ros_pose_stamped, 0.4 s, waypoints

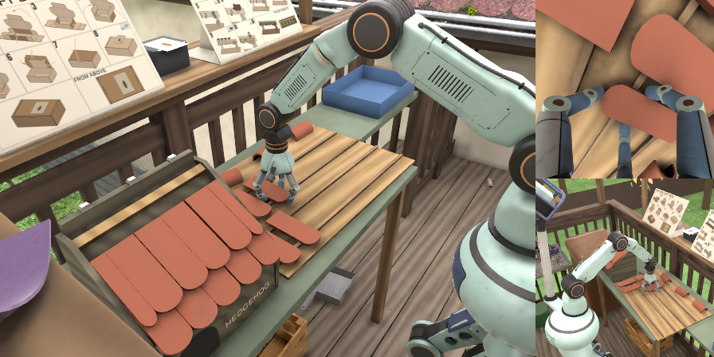R 544 -111 29, 0 1 -100, 95 -31 0, 66, tips 0 -41 146, 36 21 146, -36 20 146. Base. Camera 166 743 728, 36 -74 -57, -91 -40 -4
pose: {position: {x: 0.5441, y: -0.1105, z: 0.0294}, orientation: {x: -0.809, y: -0.588, z: -0.003, w: 0.002}}
gripper: {position: 0.0663}
thumb: {thumb_x: 0.0000, thumb_y: -0.0410, thumb_z: 0.1464}
index: {index_x: 0.0359, index_y: 0.0207, index_z: 0.1464}
middle: {middle_x: -0.0356, middle_y: 0.0205, middle_z: 0.1462}
base: {forward: 0.0000, left: 0.0000, turn_left: 0.000}

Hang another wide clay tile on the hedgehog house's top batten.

pose: {position: {x: 0.5437, y: -0.1098, z: 0.0450}, orientation: {x: -0.809, y: -0.588, z: -0.002, w: 0.002}}
gripper: {position: 0.0476}
thumb: {thumb_x: 0.0000, thumb_y: -0.0256, thumb_z: 0.1425}
index: {index_x: 0.0147, index_y: 0.0089, index_z: 0.1399}
middle: {middle_x: -0.0147, middle_y: 0.0086, middle_z: 0.1401}
